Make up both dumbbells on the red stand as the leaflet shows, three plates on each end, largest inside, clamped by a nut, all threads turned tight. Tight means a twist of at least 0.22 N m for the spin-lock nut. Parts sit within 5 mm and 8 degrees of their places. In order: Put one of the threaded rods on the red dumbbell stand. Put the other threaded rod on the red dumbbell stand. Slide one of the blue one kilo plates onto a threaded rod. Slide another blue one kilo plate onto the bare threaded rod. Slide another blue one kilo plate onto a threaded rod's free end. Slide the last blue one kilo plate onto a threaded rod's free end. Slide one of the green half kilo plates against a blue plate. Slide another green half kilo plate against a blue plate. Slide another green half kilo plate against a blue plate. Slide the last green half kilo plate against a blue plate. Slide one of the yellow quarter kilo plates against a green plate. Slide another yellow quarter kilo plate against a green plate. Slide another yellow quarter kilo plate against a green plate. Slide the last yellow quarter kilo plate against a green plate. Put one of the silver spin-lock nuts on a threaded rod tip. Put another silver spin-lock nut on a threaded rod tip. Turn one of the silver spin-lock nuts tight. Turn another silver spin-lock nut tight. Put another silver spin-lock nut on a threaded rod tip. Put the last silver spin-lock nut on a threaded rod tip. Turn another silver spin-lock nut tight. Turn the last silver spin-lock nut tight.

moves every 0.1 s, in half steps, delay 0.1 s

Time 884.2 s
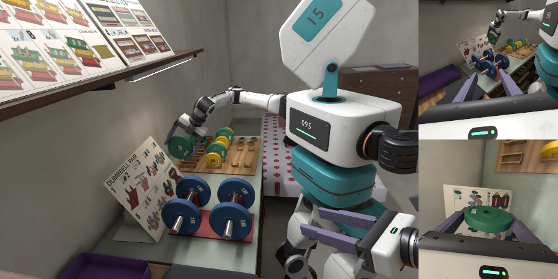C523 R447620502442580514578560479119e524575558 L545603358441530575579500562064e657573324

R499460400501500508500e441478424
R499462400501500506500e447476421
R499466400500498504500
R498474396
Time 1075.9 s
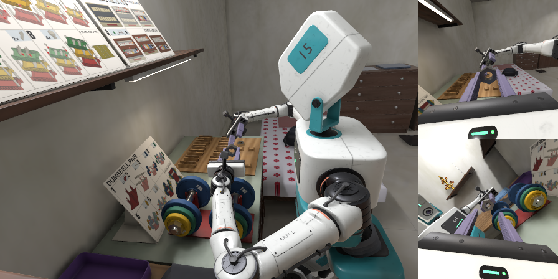C523 R514611493482506402442580516060e601601560 L509610470522500598597494478044e499611332

R510520549523486530500 L482516393496502484500
R510522549525486527500 L482516393498502484500
R510522549525488527500 L480518394498500484500
R510522549525490527500 L480518394496500484500
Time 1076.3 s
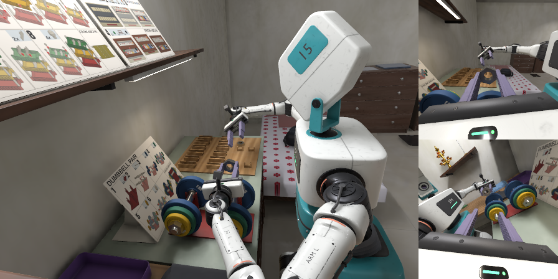C523 R516615505488521403424562522060e599599560 L504614446522500597596483478044e513613312

R510522551525490525500 L482516393496502484500
R508522551527488525500 L482518393496502484500
R506524552527488525500 L480518394498502484500
R508524553529490523500 L480520394498502484500
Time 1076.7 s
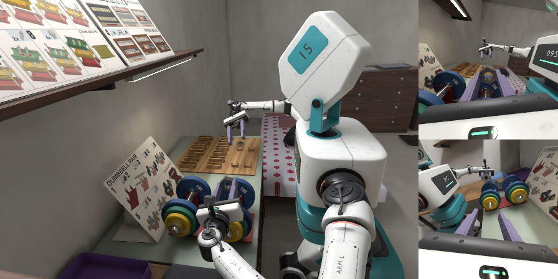C523 R518620516490537408412540526060e598598560 L500618422522500597593471479044e529609299

R508524557529492523500 L481532398496500484500
R509524559529492523500 L483546403496500486500
R507526562529492523500 L484562415499502488500
R507526564530492521500 L486578427499502488500
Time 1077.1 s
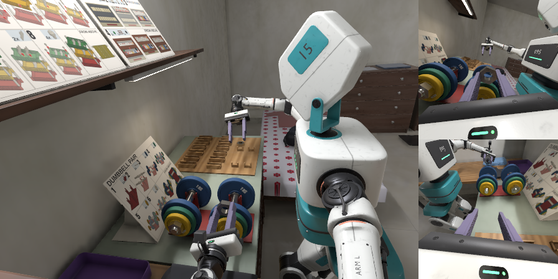C523 R520625529487554417405517526060e598597560 L496626400522500597590461479044e540605293

R507526566532492519500 L490588447497500490500
R508526568532492519500 L495590470497500494500e479518510
R508528572532492517500 L499574490500502496500
R508530576534492514500 L502542502
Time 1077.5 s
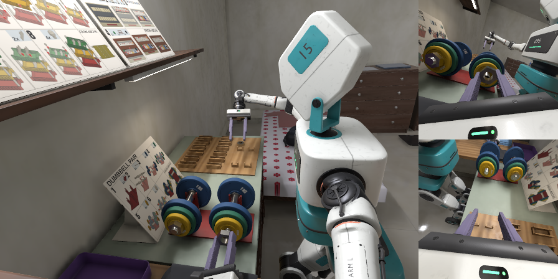C523 R521631544483570431402497522060e600597560 L494645390523499597587455479044e538608294

R510528575533492510500 L503518506
R510526573531492509500 L500506504
R510526569529492507500 L500502502
R509524565527492503500
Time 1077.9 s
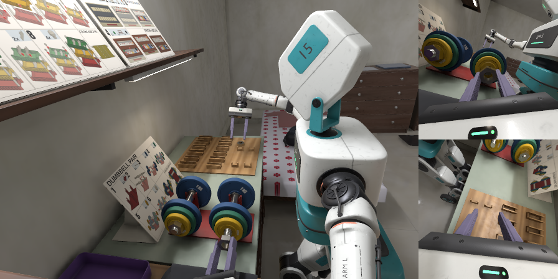C523 R523637560480583448402485513060e601597560 L495649391523499597587455479044e536610295

R509522563526492501500
R509522561526492499500e494492499
R509520561524492499500e494492499
R511518559522492498500e492496499
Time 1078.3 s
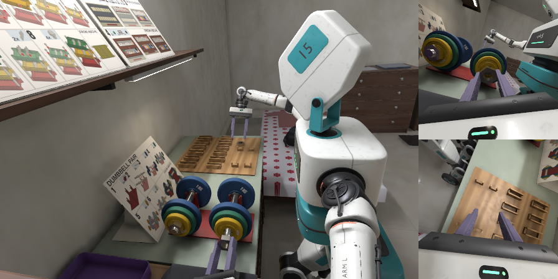C523 R525642574482591464402482503060e600596560 L495649391523499597587455479044e536610295

R510520557522492496500e488494499
R508520555520490496500
R508518555520490496500
R512518555519490494500
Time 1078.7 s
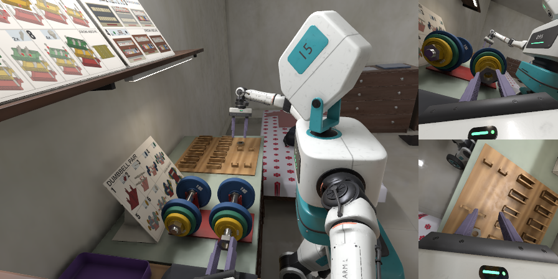C523 R527646587487596477401485494060e597594559 L495649391523499597587455479044e536610295

R510516553517488492500
R510516553517488492500
R510518551517490492500
R510520551517488492500
